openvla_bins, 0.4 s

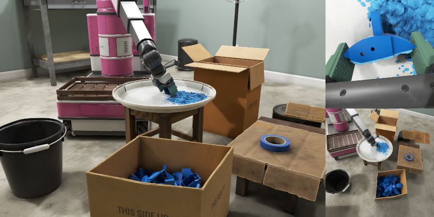R 27 -90 1408, 40 72 57, 59 26 -76, 83. Camera 733, -1 -95 -33

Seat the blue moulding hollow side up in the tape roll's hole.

128 128 128 128 128 128 198
